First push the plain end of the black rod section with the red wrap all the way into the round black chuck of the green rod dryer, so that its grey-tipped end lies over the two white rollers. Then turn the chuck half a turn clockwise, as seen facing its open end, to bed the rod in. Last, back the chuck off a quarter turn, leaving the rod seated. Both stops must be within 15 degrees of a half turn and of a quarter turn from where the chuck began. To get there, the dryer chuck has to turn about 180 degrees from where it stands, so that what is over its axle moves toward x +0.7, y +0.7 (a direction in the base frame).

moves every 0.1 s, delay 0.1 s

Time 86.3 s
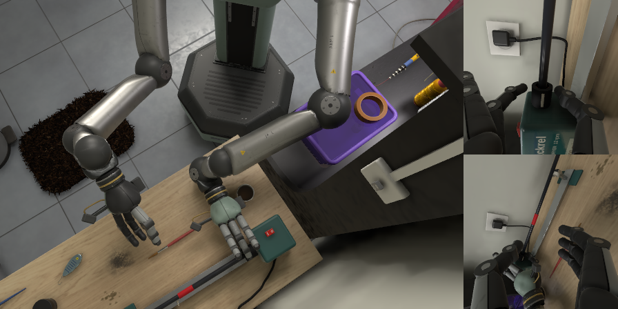C575 R451722258545548425441580515059t500461645i523538647m500538647r477538647e448728371 L510737249547502412499600502044t500532645i523398629m500470647r477399631e557699332

Lt500489500m500505500
Lt500499500m500506500
Lt500498499m500506498
Lt500487495i500502502m500523491r500500499
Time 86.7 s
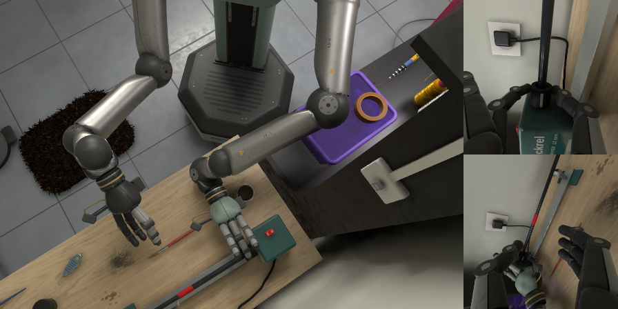C575 R451722258545548425441580515059t500461645i523538647m500538647r477538647e448728371 L510737249547502412499600502031t500526645i523398629m500477647r477400632e557699332

Lt500475490i500505505m500535482r500503502
Lt500471487i500507506m500540477r500505504
Lt500471487i500507505m500540477r500505504
Li500506505r500503502
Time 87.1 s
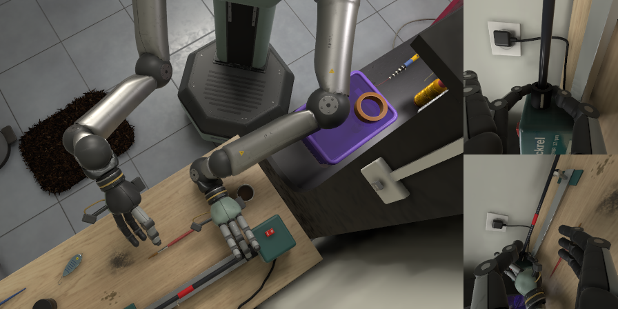C575 R451722258545548425441580515059t500461645i523538647m500538647r477538647e448728371 L510737249547502412499600502026t500524644i523402633m500480646r477406636e557699332

Lt500472488i500507505r500502502
Li500507504r500502501
L499498503501500500500
L499498503504500502500i500505503r500501501
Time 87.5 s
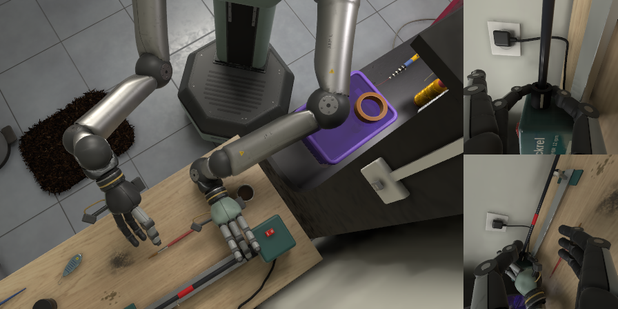C575 R451722258545548425441580515059t500461645i523538647m500538647r477538647e448728371 L510737249547502412499600502026t500524644i523411639m500480646r477410639e557699332

L499497502508500505500i500507504
L499496502512499508500e506512503
L500496502515499509500e505516505
L500496501517499510500
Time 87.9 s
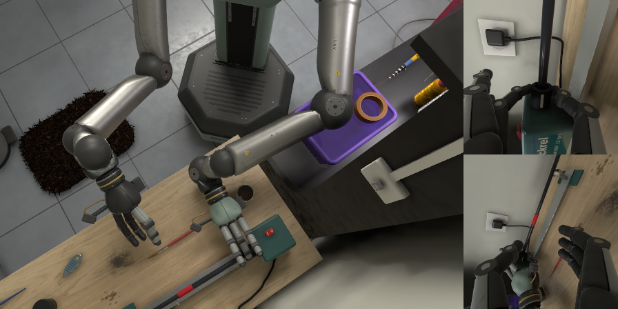C575 R451722258545548425441580515059t500461645i523538647m500538647r477538647e448728371 L510737249546519414490598516026t500524644i523419644m500481646r477413641e561704334

L500496501517499510500
L501495501516499510500
L501495501516499509500
L501495500517499509500
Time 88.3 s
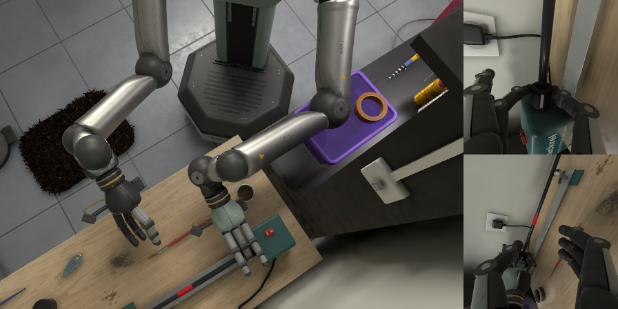C575 R451722258545548425441580515059t500461645i523538647m500538647r477538647e448728371 L510736249543544421477590538026t500524644i523419644m500481646r477412641e561711336

L501495500517499510500
L501496500516499510500
L501496500516499509500
L502496500517499509500
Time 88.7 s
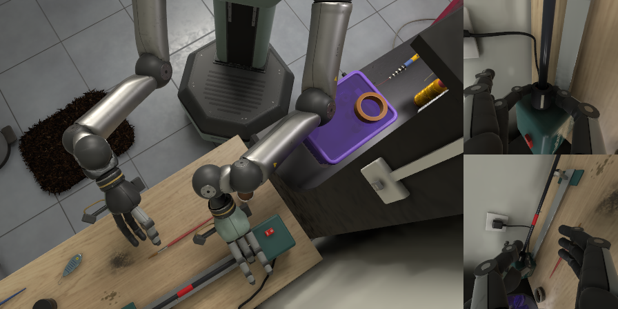C575 R451722258545548425441580515059t500461645i523538647m500538647r477538647e448728371 L510736249535568436465573559026t500524644i523419644m500481646r477412641e553717340

L502496500517499509500
L502496500516499510500
L501496500516499510500
L501496500516500510500
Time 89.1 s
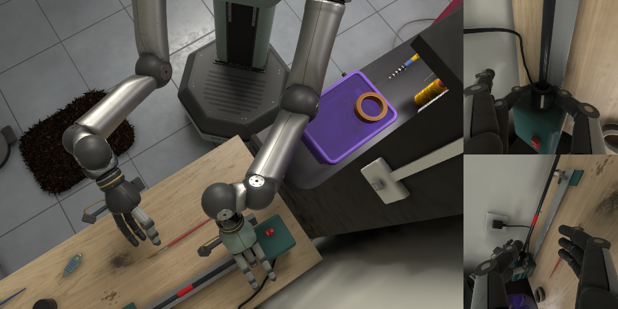C575 R451722258545548425441580515059t500461645i523538647m500538647r477538647e448728371 L510736248525587457455549575026t500524644i523419644m500481646r477412641e543714340

L501496500516500510500
L501496500516500510500
L501496500515500509500e502453485
L501496500511500507500e506458488
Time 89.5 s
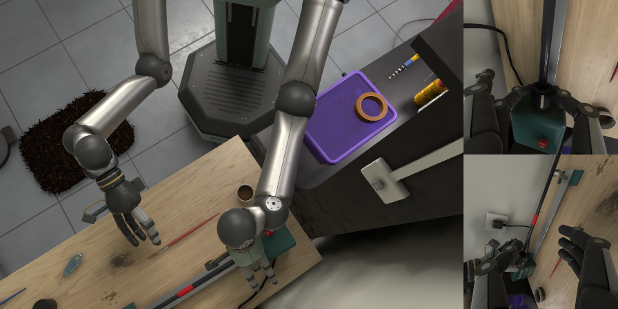C575 R451722258545548425441580515059t500461645i523538647m500538647r477538647e448728371 L511736248509598484450518584026t500524644i523419644m500481646r477412641e539696334

L500496501507500504500
L500496502503499502500
hold
hold
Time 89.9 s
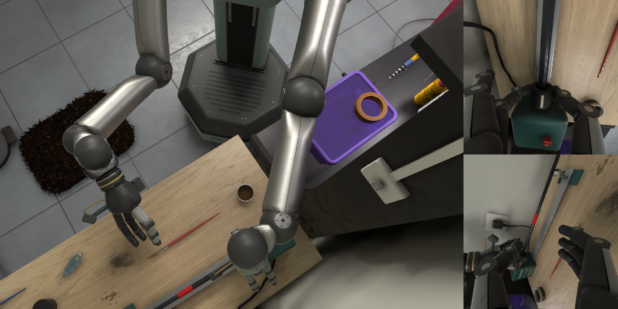C575 R451722258545548425441580515059t500461645i523538647m500538647r477538647e448728371 L511736247504600493449507585026t500524644i523419644m500481646r477412641e540689333

L500496503502500502500
L501496503504500503500
L501496503503500502500
hold
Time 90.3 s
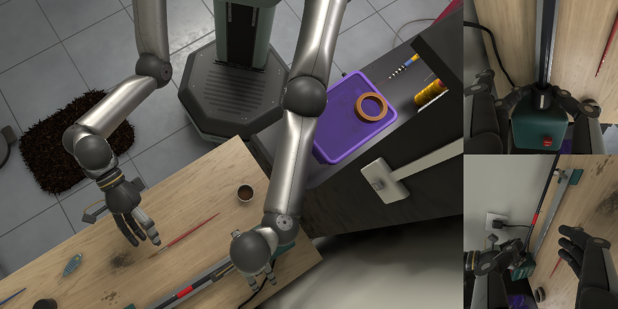C575 R451722258545548425441580515059t500461645i523538647m500538647r477538647e448728371 L511736247501600497448503586026t500524644i523419644m500481646r477412641e541685332

hold
L500496504497500498500
L500496504493500495500
L500497505488500493500
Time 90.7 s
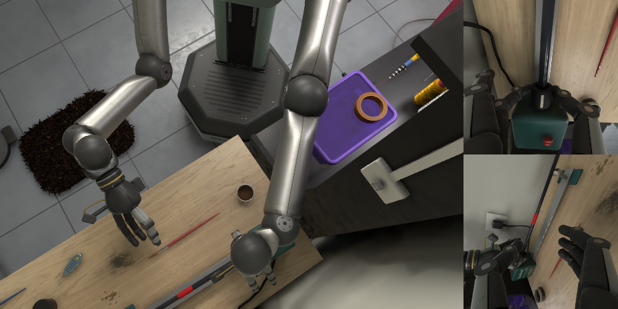C575 R451722258545548425441580515059t500461645i523538647m500538647r477538647e448728371 L511736247502600496448505586026t500524644i523419644m500481646r477412641e541686332

L500497505484500491500
L500497505483500490500
L499497505483500489500
L499497505483500489500
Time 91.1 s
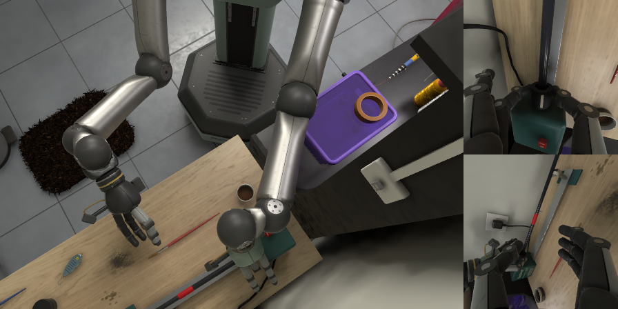C575 R451722258545548425441580515059t500461645i523538647m500538647r477538647e448728371 L511736248516594471451533581026t500524644i523419644m500481646r477412641e540707338

L500498504483500490500
L500498504483501490500
L500498503483501490500
L500498503483501491500
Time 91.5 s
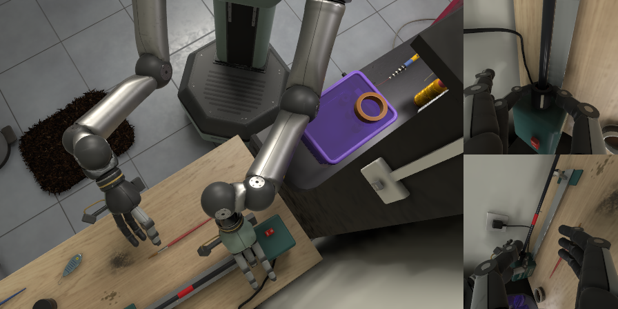C575 R451722258545548425441580515059t500461645i523538647m500538647r477538647e448728371 L510736248528582451458557570026t500524644i523419644m500481646r477412641e545715340

L500498503483500491500
L500498503483501491500
L499498503483501490500
L499499503483501490500
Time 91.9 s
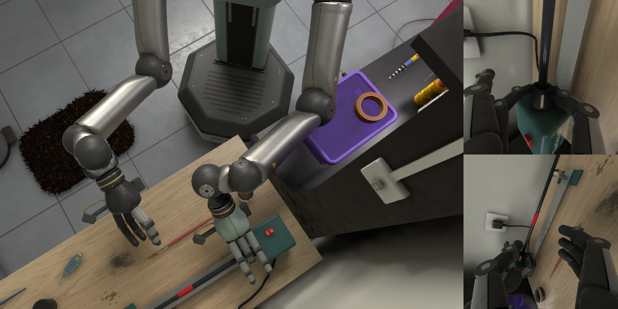C575 R451722258545548425441580515059t500461645i523538647m500538647r477538647e448728371 L510736249538562431468579553026t500524644i523419644m500481646r477412641e556716339

L499499503483501491500
L499499503483501491500
L499500503483501490500
L499500503483501490500
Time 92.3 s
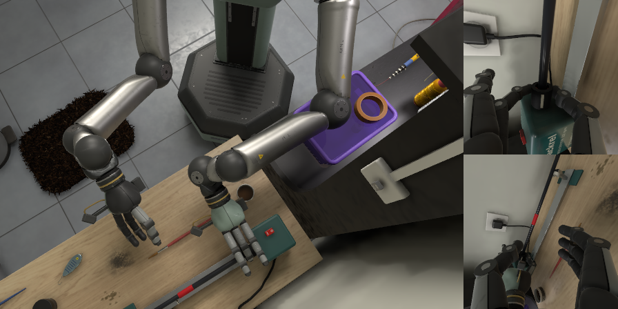C575 R451722258545548425441580515059t500461645i523538647m500538647r477538647e448728371 L510736249545536418481593530026t500524644i523419644m500481646r477412641e561708335

L499500503484501490500
L499500502488501492500
L499499502492500495500
L499499502496500498500
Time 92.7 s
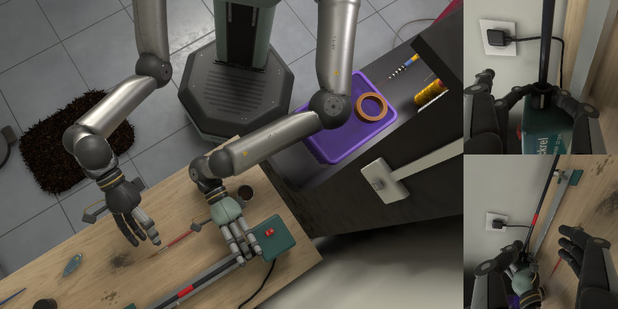C575 R451722258545548425441580515059t500461645i523538647m500538647r477538647e448728371 L510737249547509412496600508026t500524644i523419644m500481646r477412641e558701333

hold
hold
Lt500478491i500501500m500531485
Lt500492498m500511497r500499500
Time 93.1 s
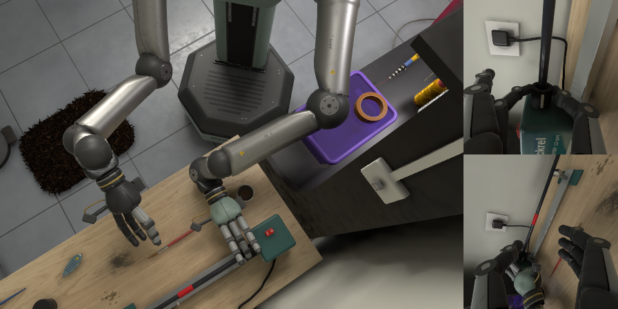C575 R451722258545548425441580515059t500461645i523538647m500538647r477538647e448728371 L510737249547505412497600504026t500524644i523420644m500481646r477412641e557700332

Lt500501500i500499500m500500501
Li500499500m500499500
Lr500500501
L500499501t500500499m500500499r500502501
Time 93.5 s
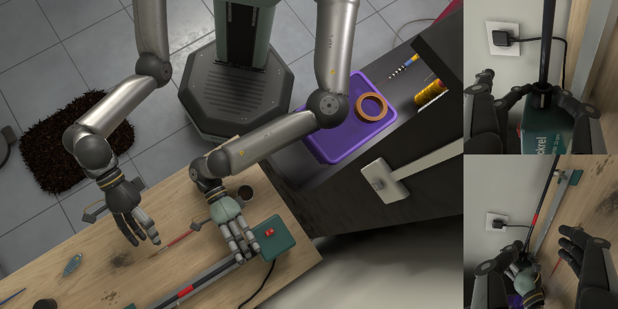C575 R451722258545548425441580515059t500461645i523538647m500538647r477538647e448728371 L510737249547505412497600504031t500527645i523419644m500479647r477412641e557700333

Lt500502499m500498499r500501500
Lt500507500i500493496m500491500r500495497
Lt500508500i500488493m500490500r500491494
Lt500505500i500484489m500493500r500485489
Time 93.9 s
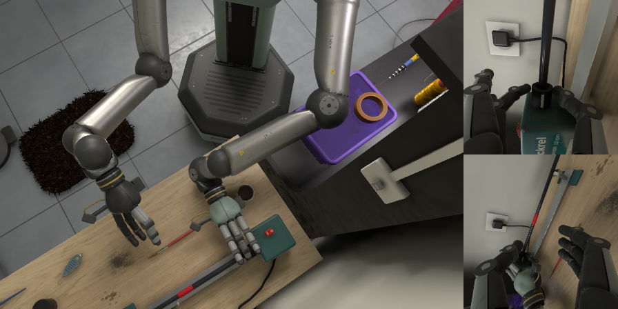C575 R451722258545548425441580515059t500461645i523538647m500538647r477538647e448728371 L510737249547505412497600504039t500530644i523416643m500474646r477414642e557700333

L500499502t500502500i500486490m500498500r500490492
L498499506t500501501m500499500
L496498511t500502500i500494495m500497500r500495496
L493497516t500502500r500495496
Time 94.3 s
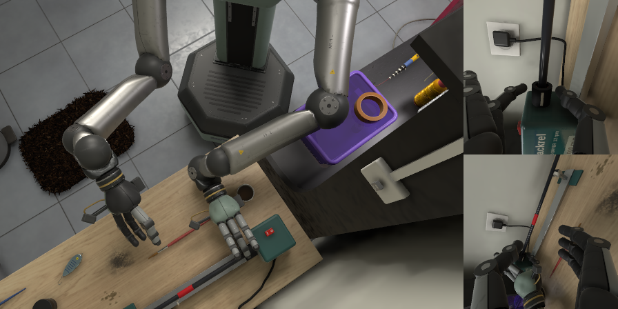C575 R451722258545548425441580515059t500461645i523538647m500538647r477538647e448728371 L509737251547505412497600504048t500534645i523400631m500469646r477407637e557701333

L490496521t500501500e494510504
L488493524t500503500i500498498m500496500e494512505
L487489525t500502500m500498500r500496497
L487485525t500503500m500496500
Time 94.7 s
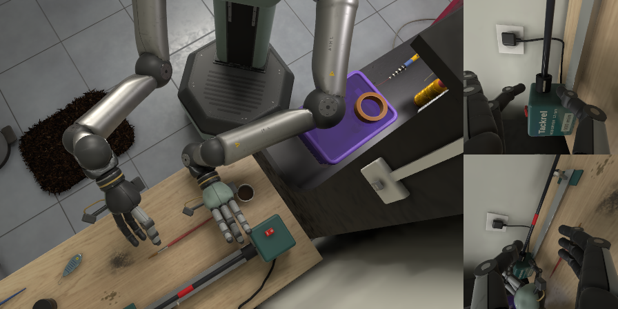C575 R451722258545548425441580515059t500461645i523538647m500538647r477538647e448728371 L504735260547505412497600504053t500536645i523399631m500466646r477404635e556705334

L488481524i500497497m500498500r500496497e498504501
L490483520t500503500m500497500r500496496e502492497
L493487515r500496497e503479492
L497493507r500496496e501482494
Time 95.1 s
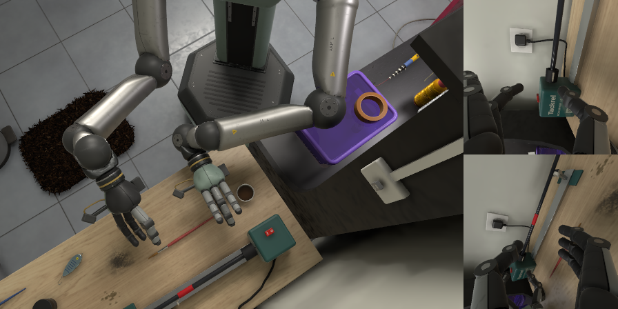C575 R451722258545548425441580515059t500461645i523538647m500538647r477538647e448728371 L499728269547505412497600504058t500539644i523399631m500463646r477401632e557706334

Lr500497497
hold
hold
hold
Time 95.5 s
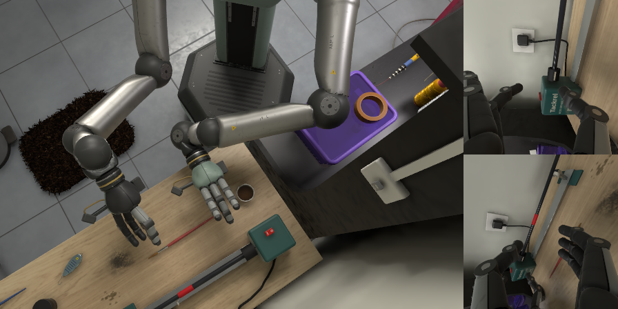C575 R451722258545548425441580515059t500461645i523538647m500538647r477538647e448728371 L499727270547505412497600504060t500540644i523399631m500462646r477398629e557701333

hold
hold
hold
hold
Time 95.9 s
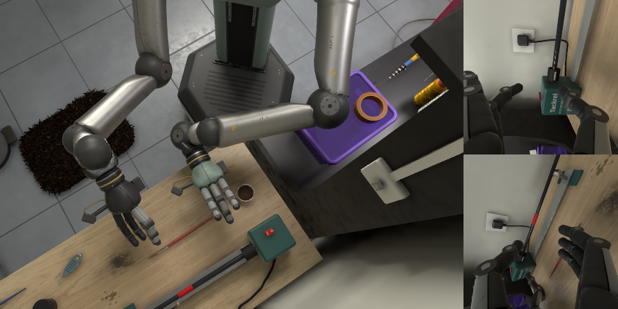C575 R451722258545548425441580515059t500461645i523538647m500538647r477538647e448728371 L499727270547505412497600504060t500540644i523399631m500462646r477398629e557701333

hold
hold
hold
hold
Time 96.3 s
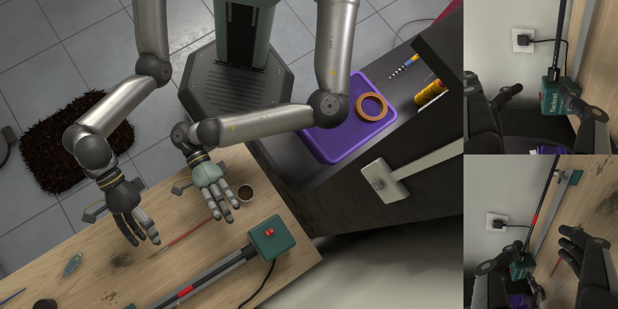C575 R451722258545548425441580515059t500461645i523538647m500538647r477538647e448728371 L499727270547505412497600504060t500540644i523399631m500462646r477398629e557701333

done
